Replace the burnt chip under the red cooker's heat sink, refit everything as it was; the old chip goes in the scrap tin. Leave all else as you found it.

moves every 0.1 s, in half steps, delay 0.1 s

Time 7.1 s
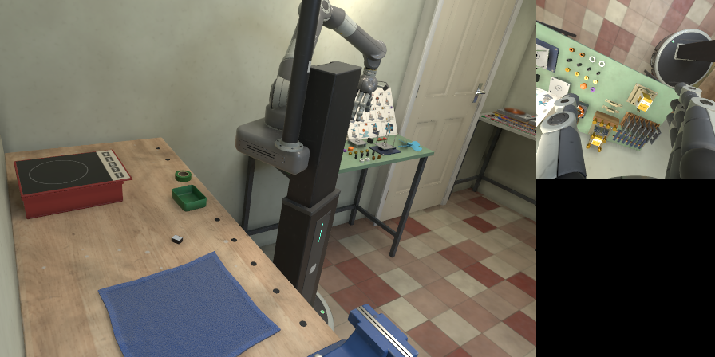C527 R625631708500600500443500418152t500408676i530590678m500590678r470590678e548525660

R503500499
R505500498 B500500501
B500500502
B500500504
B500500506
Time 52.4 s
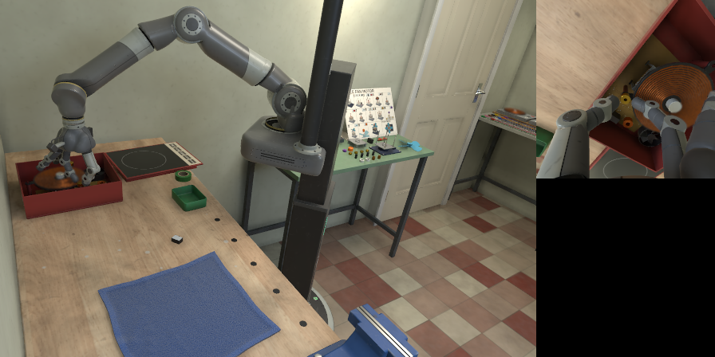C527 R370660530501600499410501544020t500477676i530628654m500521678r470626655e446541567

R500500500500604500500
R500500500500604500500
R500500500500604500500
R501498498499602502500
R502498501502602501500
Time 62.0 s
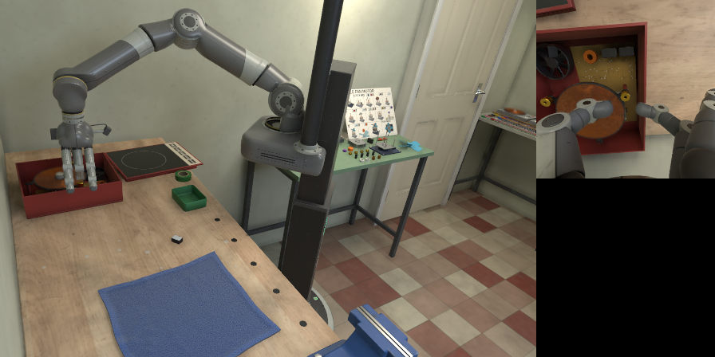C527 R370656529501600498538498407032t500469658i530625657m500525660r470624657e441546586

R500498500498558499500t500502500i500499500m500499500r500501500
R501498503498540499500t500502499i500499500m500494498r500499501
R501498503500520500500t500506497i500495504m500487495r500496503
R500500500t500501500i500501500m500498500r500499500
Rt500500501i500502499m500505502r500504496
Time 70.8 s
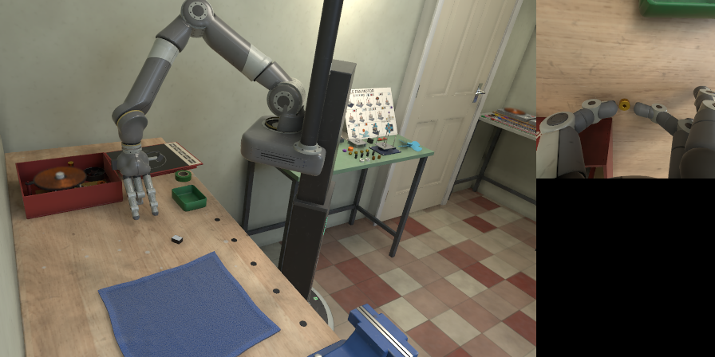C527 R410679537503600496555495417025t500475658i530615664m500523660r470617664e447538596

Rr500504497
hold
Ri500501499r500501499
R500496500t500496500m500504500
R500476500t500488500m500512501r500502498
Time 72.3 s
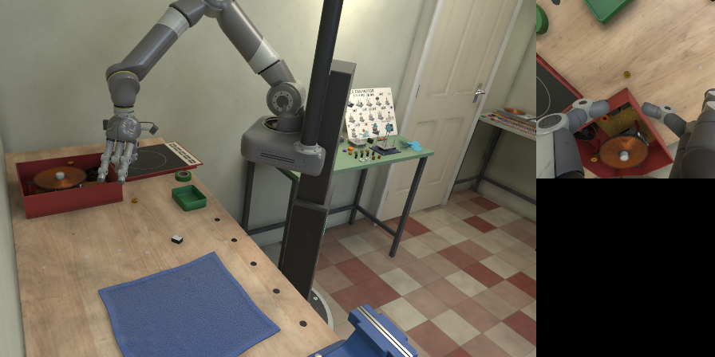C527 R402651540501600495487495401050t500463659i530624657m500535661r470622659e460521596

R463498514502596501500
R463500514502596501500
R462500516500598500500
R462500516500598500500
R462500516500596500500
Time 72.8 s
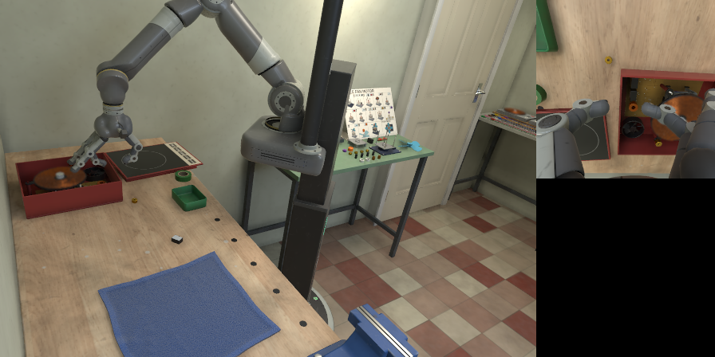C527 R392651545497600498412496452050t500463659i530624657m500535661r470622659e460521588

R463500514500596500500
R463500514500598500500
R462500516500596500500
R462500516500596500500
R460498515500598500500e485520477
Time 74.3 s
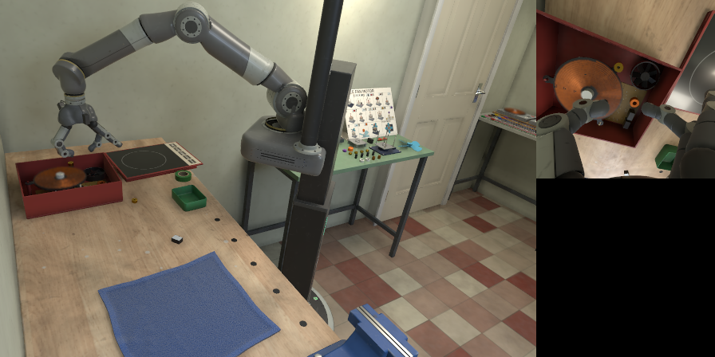C527 R361651557501600501562499578050t500463659i530624657m500535661r470622659e447539566

R462500516499596502500
R463504514500594500500e481540495
R467508514500584500500
R477522511499556502500
R490530503499526502500
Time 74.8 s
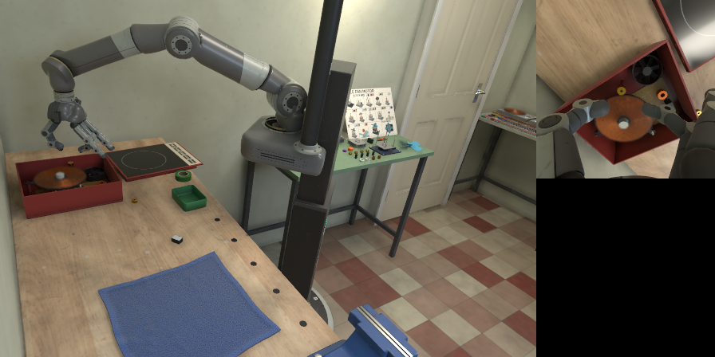C527 R349652562501600500599499490050t500463659i530624657m500535661r470622659e442550564

R497522501
hold
hold
hold
Rt500504506i500502498m500492504r500505495
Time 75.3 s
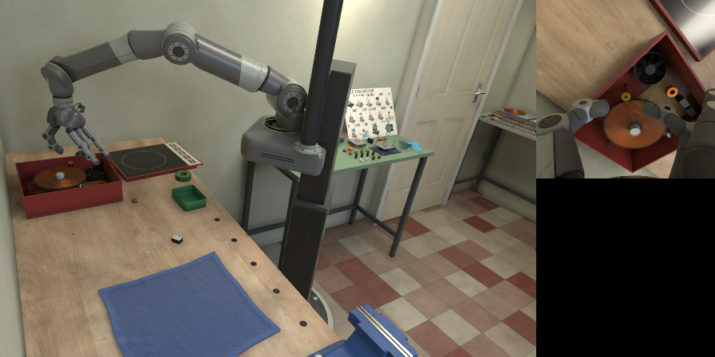C527 R348657562500600499598500478050t500463659i530624657m500535661r470622659e441554563

Rt500517504
Rt500517504m500492504
Rt500520501m500492503
Rt500515500m500492503
Rt500510500m500492503
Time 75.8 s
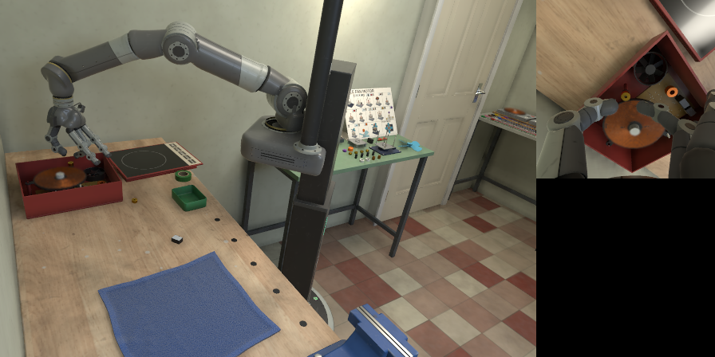C527 R348656562500600499598500479029t500476664i530626655m500528666r470623659e441553563

Rt500505501m500492503
Rm500492502
Rt500501501m500493502
Rt500500502m500497503
Rt500499502m500500503
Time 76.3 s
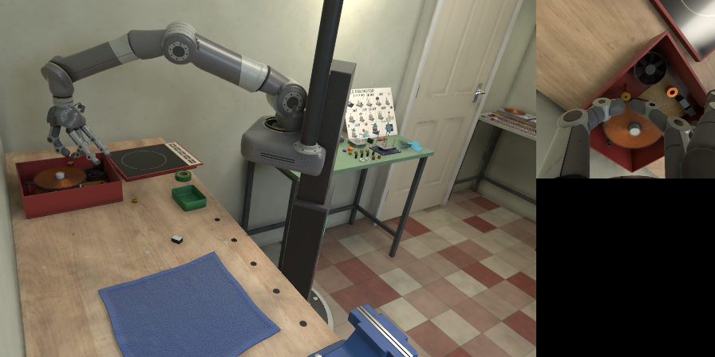C527 R348656562500600499598500479006t500487665i530626655m500516670r470623658e441553563

Rt500498503m500502504
Rt500496504m500504504
Rt500495505m500504504
Rt500494505m500504503
Rt500494504
hold
R500500500500502500500r500503497
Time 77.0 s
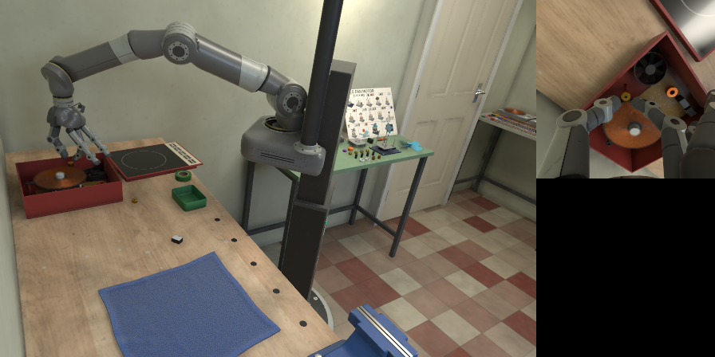C527 R348656562500600499598500479019t500479675i530626655m500521678r470623658e441553563

R502502501500514500500e502504488
R502506501500526500500e503514467
R502510501500530500500e505528446
R500510500502532501500e506540436
R500508500502532501500e508552433
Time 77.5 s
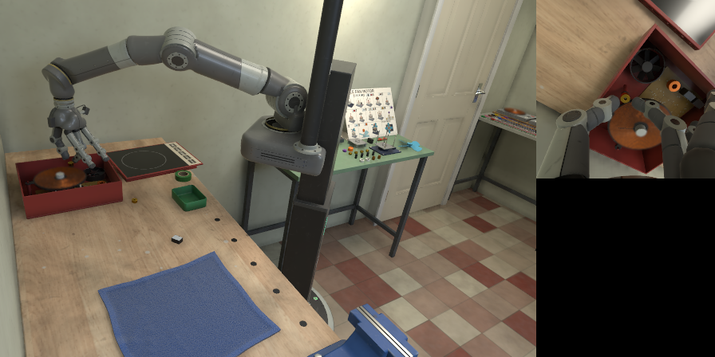C527 R348658563500600500592500460020t500478675i530626655m500521678r470623659e441557557

R500506500500530500500e506562438
R501510498500524500500e504556455
R498518499500516500500e504548472
R499514502e503528486
hold
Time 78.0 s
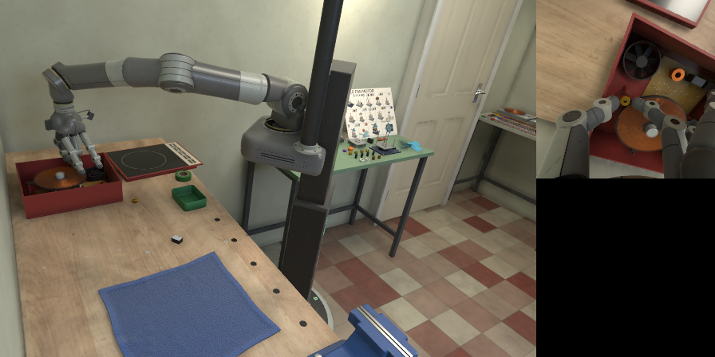C527 R348661562500600500580499441020t500477675i530626655m500520678r470623659e442571543

hold
Rt500510498
Rt500511498m500491497
Rt500511497
Rt500511497
Rt500511497
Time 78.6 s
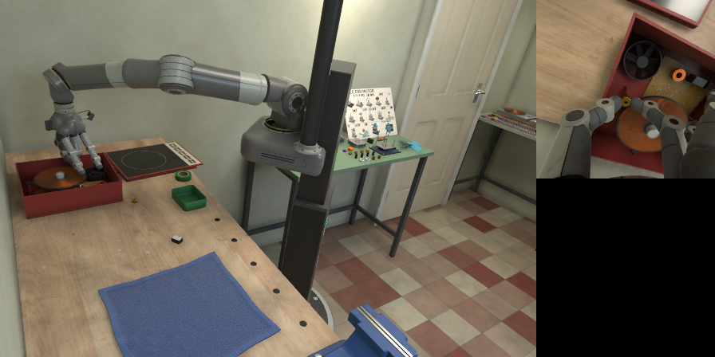C527 R348661563500600500581500441012t500482675i530626655m500518677r470623659e442572542

hold
R503502499500500500500
hold
Rm500492497
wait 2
R503506499500476500500
R503508499500446500500
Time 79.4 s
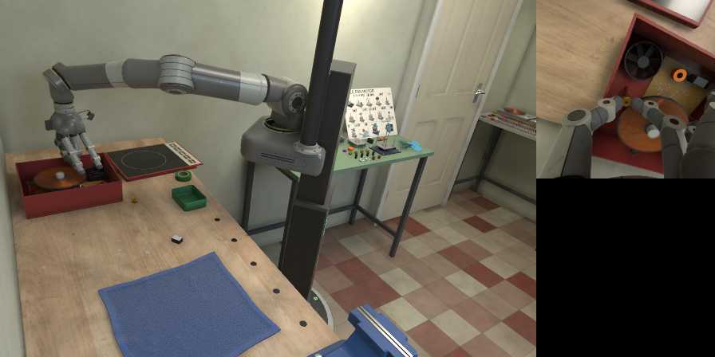C527 R348661563500600500581500441011t500484675i530626655m500518677r470623659e443572542

R505506498501422498500
R504506499501404498500
R504508499501394498500
R504506499501392498500
R504506499501392498500
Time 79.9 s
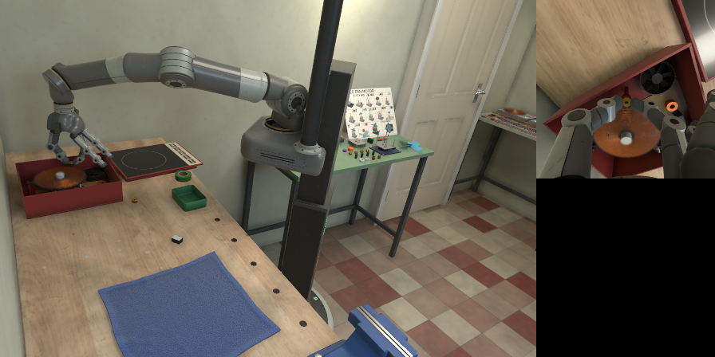C527 R348661562499600500599501513011t500484676i530626655m500518677r470623659e442567546

R504506501499390497500
R506506502499390497500
R506508500500390500500
R506508502500392500500
R503508503501392498500e495494519
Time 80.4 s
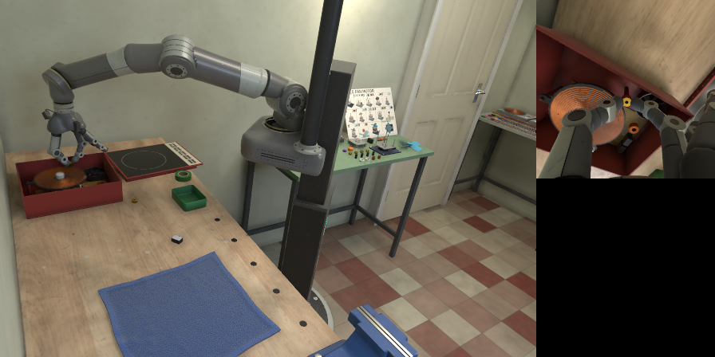C527 R348661562499600500539501592011t500484675i530626655m500518677r470623659e441561552

R503508503501390498500
R503508503503390499500
R502508505502390501500
R501508504500390500500
R501508504501390498500
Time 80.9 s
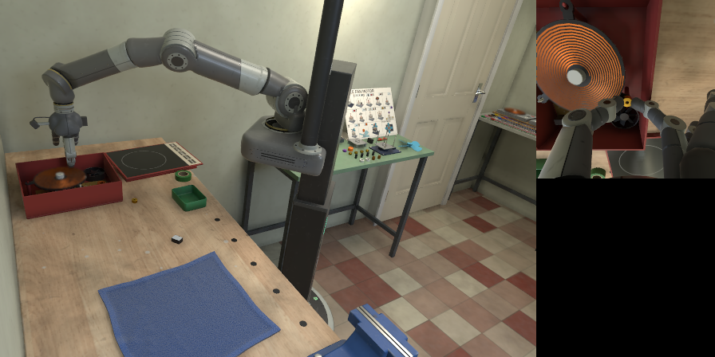C527 R348661562499600500440500580011t500485675i530626655m500519677r470623659e441557558

R499508504501390498500
R499508504500390500500
R499506504500390500500
R497506503502392501500
R497508501500392500500
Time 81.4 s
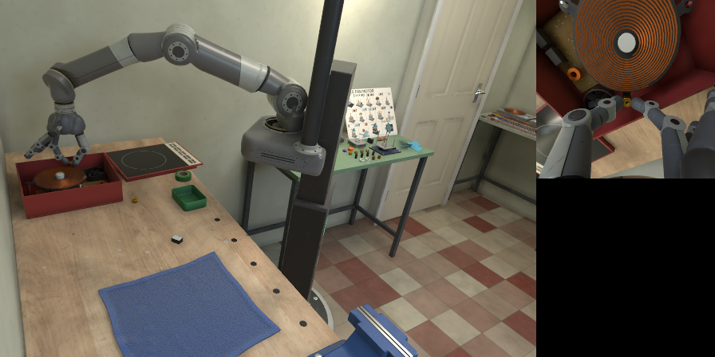C527 R349661562500600500401500489011t500485675i530626655m500519677r470623659e439555566

R497508501500392500500
R496508501500394500500
R496506499500396500500
R499508497500396500500
R499508497500394500500e496502516
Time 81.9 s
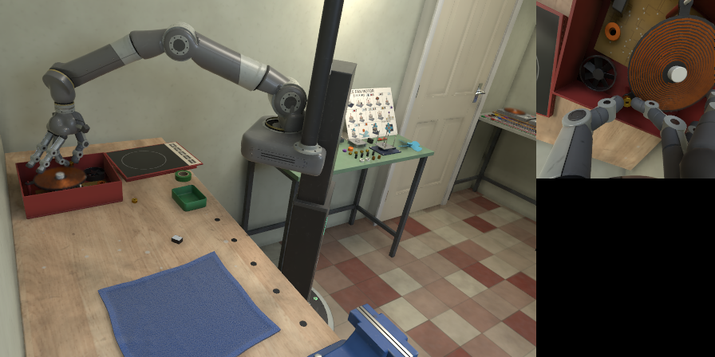C527 R348661563500600500457500410011t500485675i530626655m500519677r470623659e438554573

R499508497500394500500
R499508496500396500500
R501508496501396498500
R501508496501396498500
R501508496498396499500
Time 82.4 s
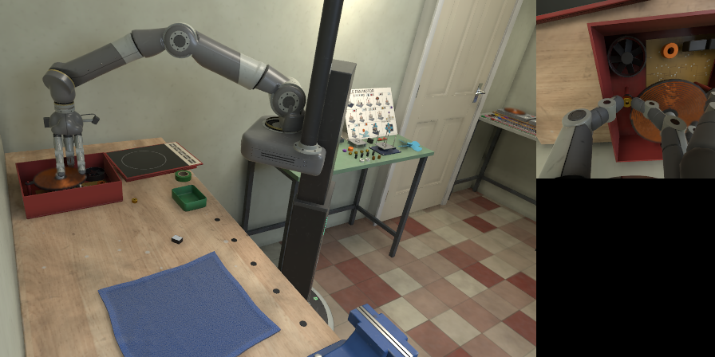C527 R348661563500600501552501415011t500485675i530626655m500519677r470623659e438554579

R504508495498404499500e495508530
R504508495501420498500e495512526
R505508498501446498500
R505508498500476500500
hold
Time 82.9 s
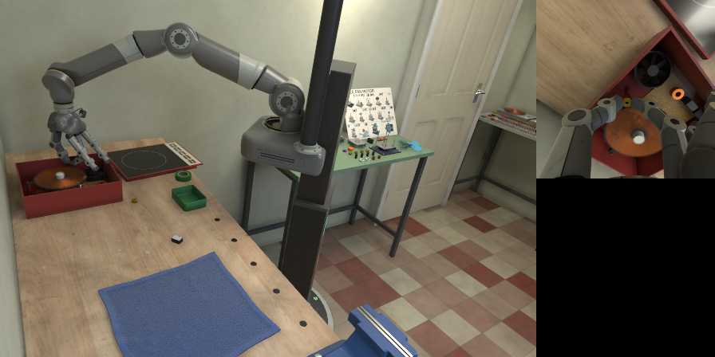C527 R347661563500600500597501477011t500484675i530626655m500519677r470623659e437556585

R505508498499498497500
hold
hold
Rt500493500m500503500
Rt500495499m500505500
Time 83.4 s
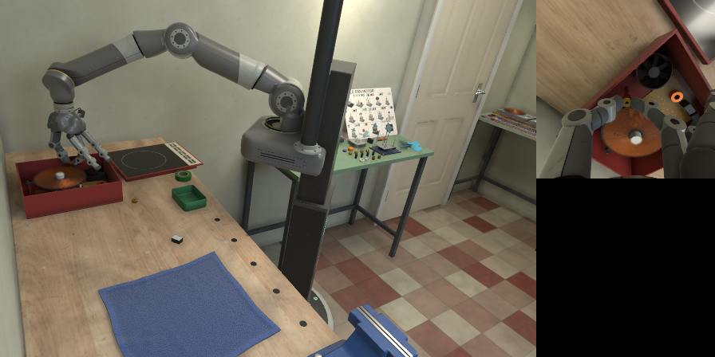C527 R347661563500600500598500480011t500484675i530626655m500519677r470623659e437556585

Rt500495498
R503502499500500500500t500495498m500502500
R500498500t500495499m500499500
Rm500498500
Rt500500501
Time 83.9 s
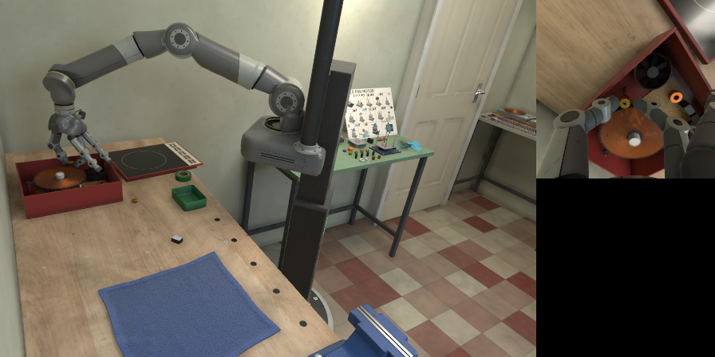C527 R348662562500600500598500480023t500476674i530626655m500523677r470623659e437556585

Rt500502502m500499501
Rm500499501
hold
hold
R500494500500526500500
R500488500500554500500
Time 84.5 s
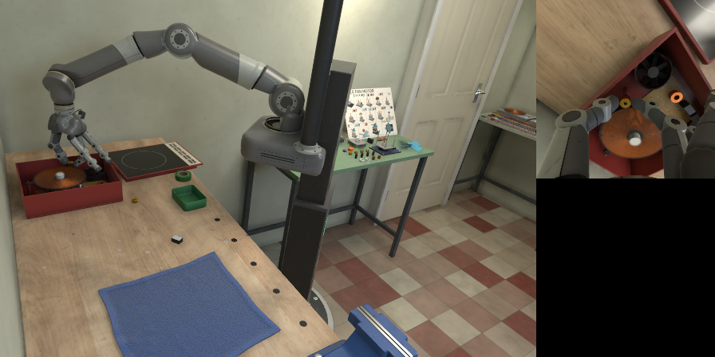C527 R348662562500600500598500480021t500477676i530626655m500521678r470623659e437556585

R501490498500578500500
R500496500500594500500
R502500501500600500500
R502500501500602500500
R500500500500604500500
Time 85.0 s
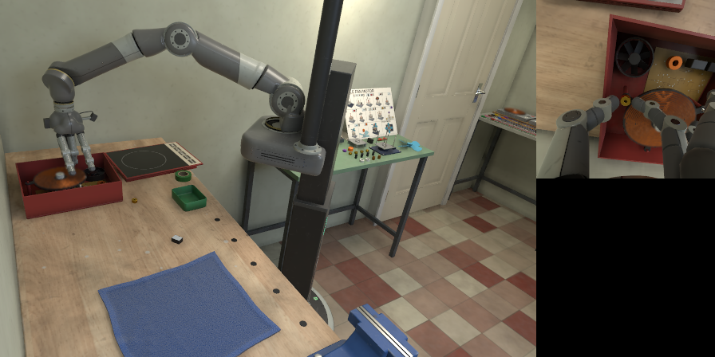C527 R348661562500600500557500418020t500477676i530626655m500521678r470623659e438554581

R500500500500602500500
R500500500500602500500
R499498502500602500500
R500498500500602500500
R500500500500602500500
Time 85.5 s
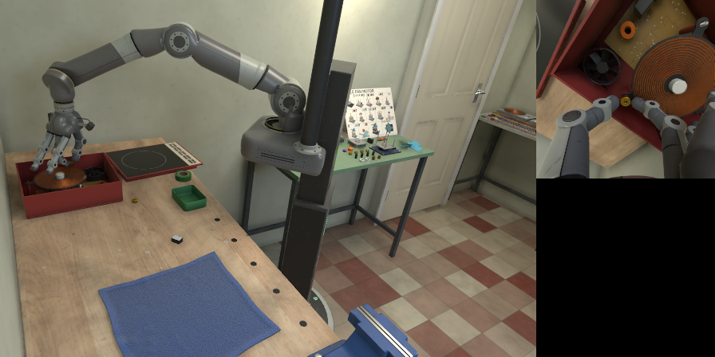C527 R348661563500600500462500407020t500477676i530626655m500521678r470623659e438553576

R500500500500602500500
R500500500500602500500
R502498501500604500500
R502500501500606500500
R500500500500606500500
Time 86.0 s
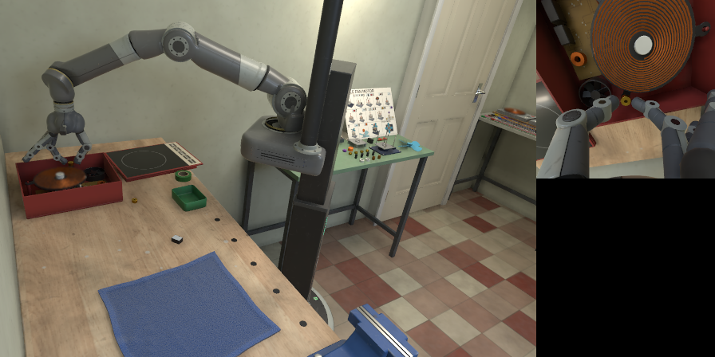C527 R348660562500600500402500482020t500477676i530626655m500521678r470623659e439554569

R500500500500606500500
R500500500500606500500
R502500501500608500500
R500498500500608500500
R500498500500608500500e505510468
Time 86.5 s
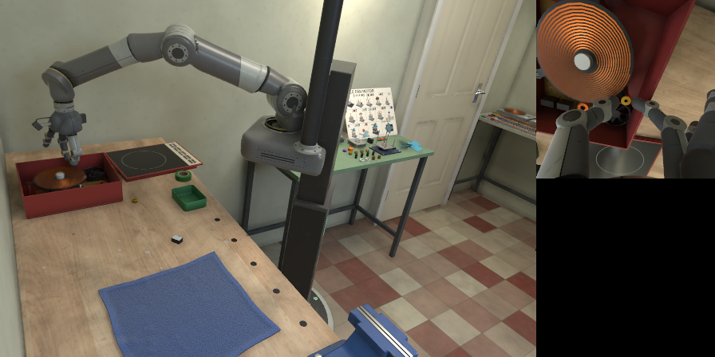C527 R348660562500600500434500575020t500477676i530626655m500521678r470623659e440555563

R500500500500606500500
R500500500500606500500
R500500500500608500500
R500500500502608501500
R500500500502606501500
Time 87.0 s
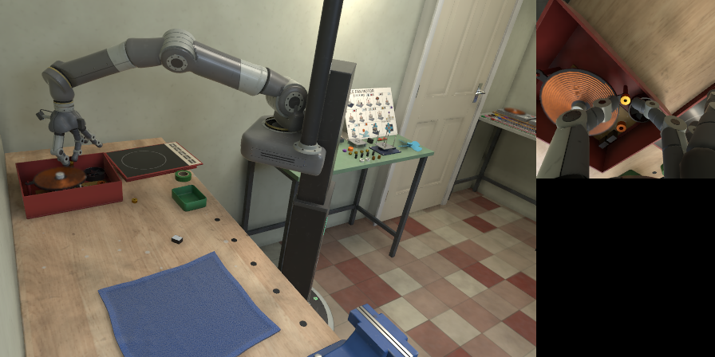C527 R348660563500600499533500595020t500477676i530626655m500521678r470623659e441558555

R500498500500606500500
R499500502500608500500
R500500500500608500500
R500500500500606500500
R502500501500606500500
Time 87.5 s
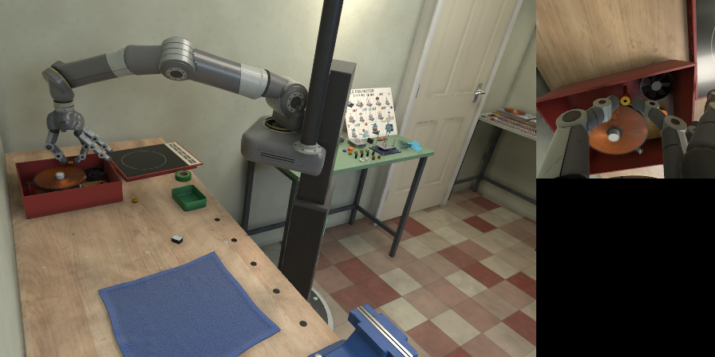C527 R348660563500600500598500519020t500477676i530626655m500521678r470623659e442563549

R499502502500594500500
R500504500500566500500
R500508500500544500500e502526484
R502508501500532500500e502536477
Re502526484
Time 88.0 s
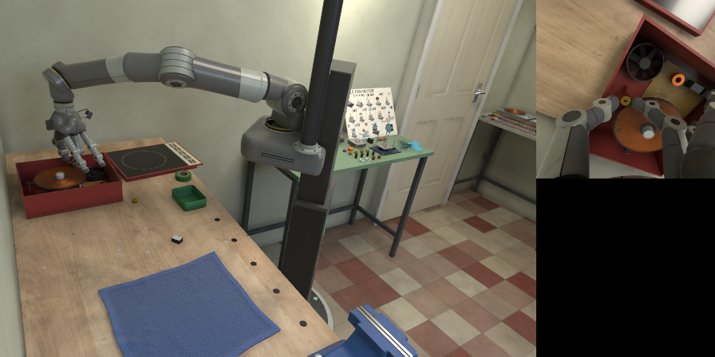C527 R348661563500600500584500446020t500477676i530626655m500521678r470623659e442569544

R500500500
R499500502500500500500m500501501
hold
R500500500
Rt500510498m500491497
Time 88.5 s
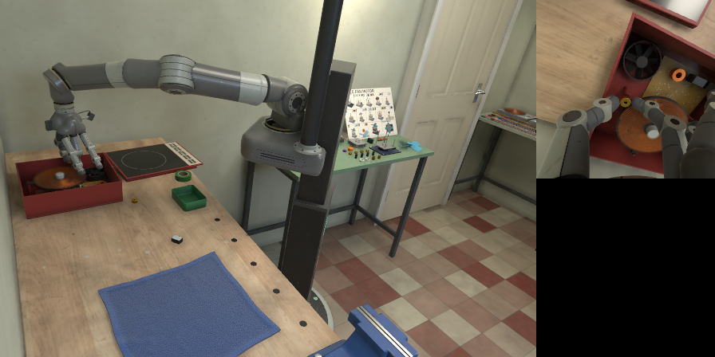C527 R348661562500600500580500441020t500477676i530626655m500520678r470623659e443572542

Rt500511497
Rt500511497
Rt500511497
Rt500511497
hold
Rm500492497
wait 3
R503502499500474500500
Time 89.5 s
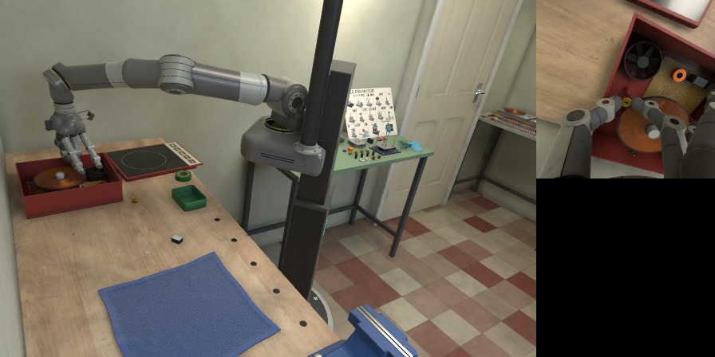C527 R348661563500600500580500441013t500482676i530626655m500519678r470623659e443572542

R503504499500446500500
R503504499500422500500
R503504497500404500500
R503504497501396498500
R503504497501392498500
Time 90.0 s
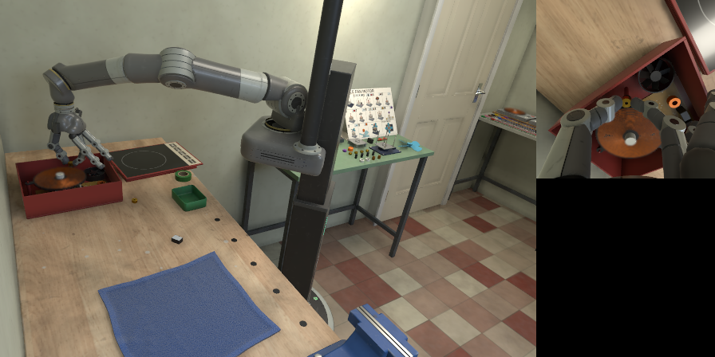C527 R348662563499600500600501502013t500482676i530626655m500518677r470623659e442568545

R504504499501390498500
R504504499500390500500
R504504499498392499500
R507504498499392497500
R510506497501390498500t500505499e499486515
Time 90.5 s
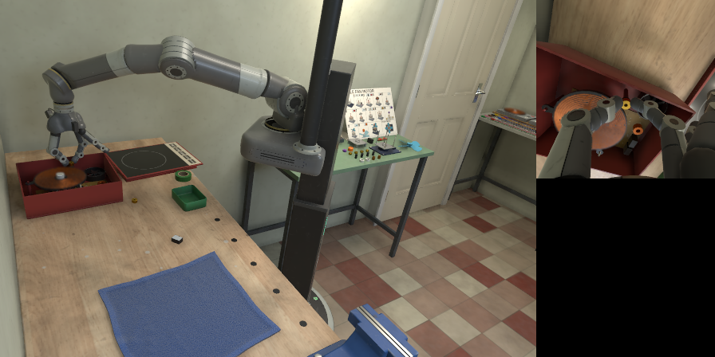C527 R347661563499600500558501582011t500483675i530626655m500518677r470623658e441562551

R509506499501390498500t500504499m500494498
R506506500501390498500
R506506502501390498500t500503499
R505506504501390498500
R502506505502392501500m500495498
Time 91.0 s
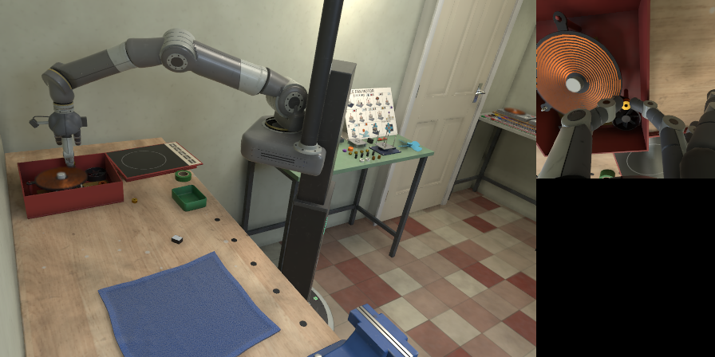C527 R348661562500600499449500586010t500484675i530626655m500517677r470623658e441558557

R502506507502390501500t500504499
R501506509503390499500
R499508508503392499500
R498508510500390500500
R497506514500390500500m500497499
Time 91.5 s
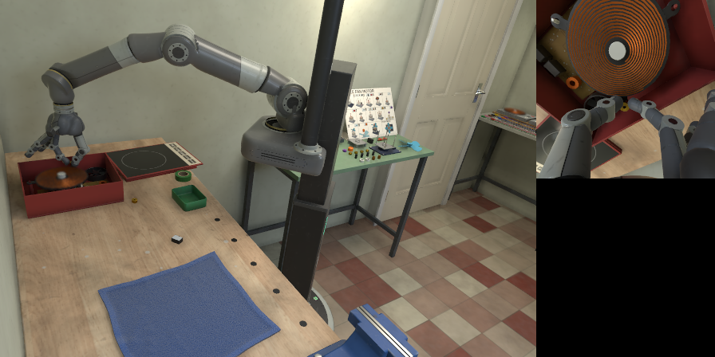C527 R349661561500600499400500500007t500483675i530626655m500513675r470623658e440555564

R493506512502390501500m500497499
R491506512501392503500m500498499
R490506509499394502500
R489508507501394503500e494504521
R488508504501394503500m500497499e495506515
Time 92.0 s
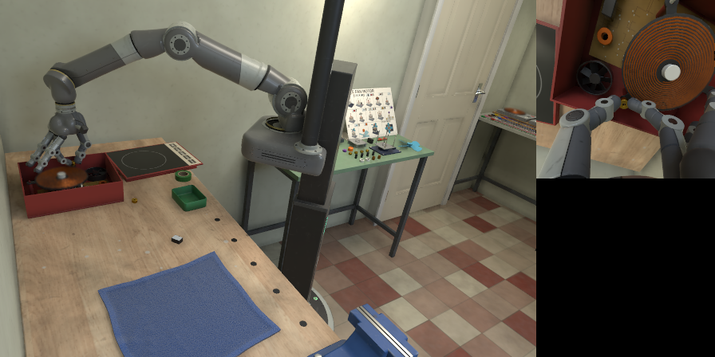C527 R350661562501600500448500414011t500480677i530626655m500513675r470623658e439553572

R490506503500396500500
R494506500500396500500
R494506498499396502500
R493506495500394500500
R494506493500394500500
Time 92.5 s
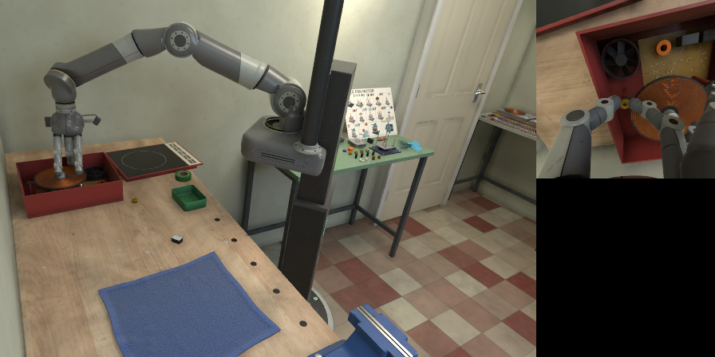C527 R349661564500600500543500410011t500480677i530626655m500514675r470623658e438553578

R495506492500396500500
R495506490498404499500e495512526
R496508488498420499500e495512526
R498506487498446499500e498508516
R499506485498474499500
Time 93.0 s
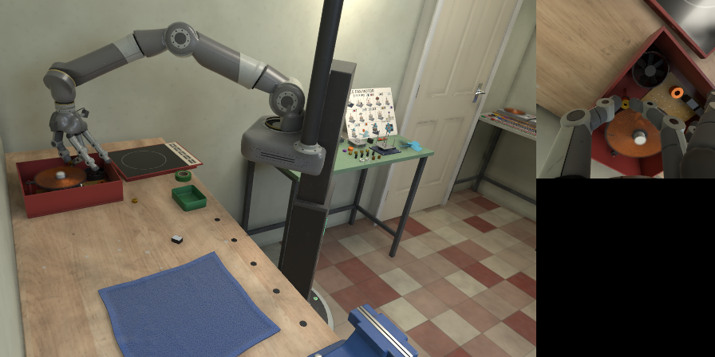C527 R348661564500600501596500474011t500481676i530626655m500516675r470623658e437555585

R500506487
hold
hold
Rt500493499m500504499
Rt500495498
Rt500495498
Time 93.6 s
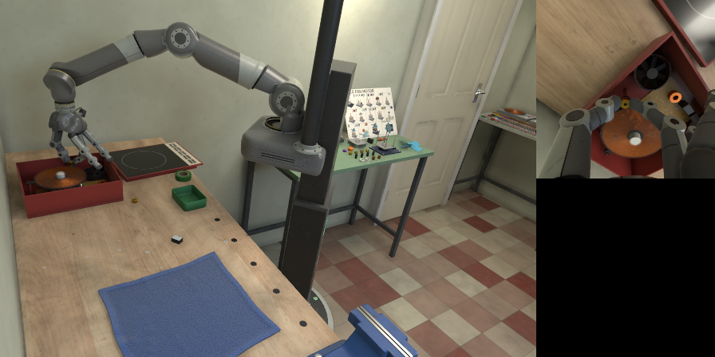C527 R348661564500600500598500480015t500479676i530626655m500517675r470623658e437556586

Rt500494498m500505500
Rt500496500m500503500
R501500504t500500501m500501501
Rt500503501m500497501
Rt500504501m500496501
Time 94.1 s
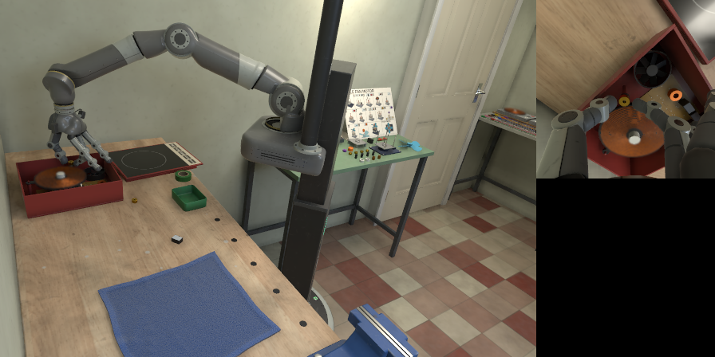C527 R348662563500600500598500480025t500474675i530626655m500521675r470623658e437556585

Rm500497501
R501500498m500499501
Rm500501502
Rt500502501m500502502
R500498500500504500500
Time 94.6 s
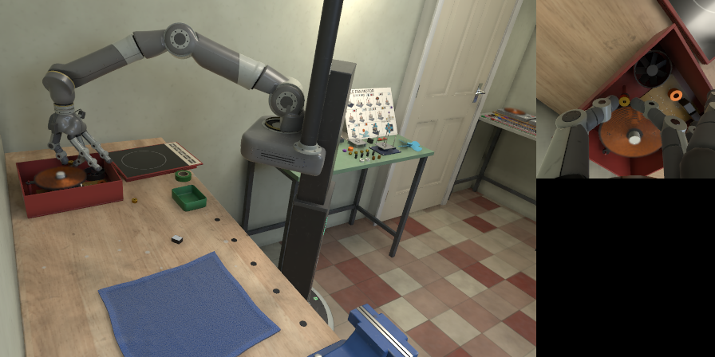C527 R348662562500600500598500480020t500476676i530626655m500519677r470623658e437556585

R500494500500524500500t500503500
R500490500500550500500
R500492500500576500500t500503498
R502496501500594500500
R502498501500602500500t500502497
